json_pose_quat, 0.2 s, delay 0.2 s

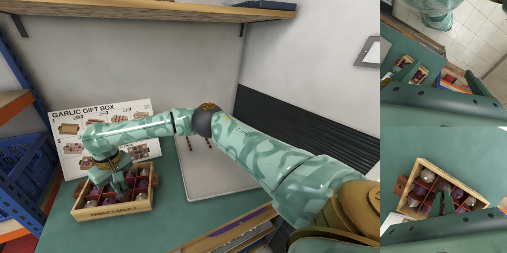R 546 -75 100, 0 0 -100, -25 97 0, 7. L 311 155 417, 0 0 -100, 0 100 0, 110. Base. Head -40 32. Camera 160 -58 534, 65 -55 -53, -65 -76 0
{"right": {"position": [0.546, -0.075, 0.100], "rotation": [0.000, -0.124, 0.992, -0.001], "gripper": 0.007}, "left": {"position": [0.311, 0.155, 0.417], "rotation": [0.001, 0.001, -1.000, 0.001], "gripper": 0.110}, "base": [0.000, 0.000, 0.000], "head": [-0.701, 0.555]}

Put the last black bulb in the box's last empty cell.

{"right": {"position": [0.546, -0.075, 0.059], "rotation": [0.001, -0.124, 0.992, 0.000], "gripper": 0.000}}
